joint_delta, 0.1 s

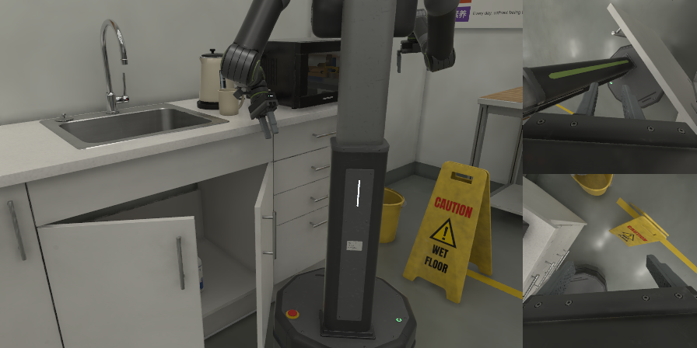R joints 35 18 88 14 -115 8, 590 -311 1055, 13 -9 -99, -5 -100 8, 110. L joints -44 21 126 40 -108 -45, 31 268 907, -46 -32 -83, 61 56 -56, 35. Torso joints 885. Camera -1280 169 1246, 93 10 -35, 10 -100 -1

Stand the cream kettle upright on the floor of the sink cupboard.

L532592552571497515504
